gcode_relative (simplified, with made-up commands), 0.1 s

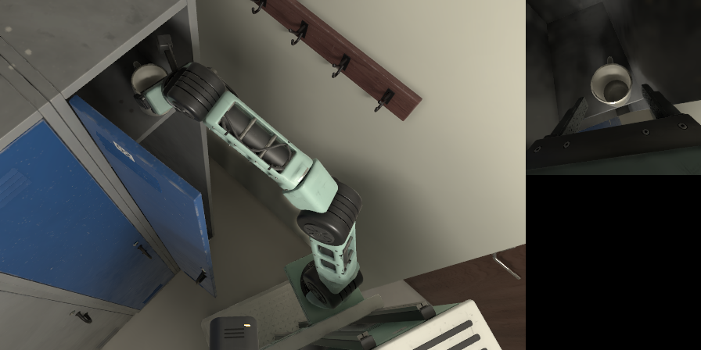R 719 130 1770, 62 17 -77, 27 -96 0, 93. Camera 217 197 2594, 27 -21 -94, -41 -91 8

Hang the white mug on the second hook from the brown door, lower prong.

G91 G1 X2.2 Y0.3 Z-3.9
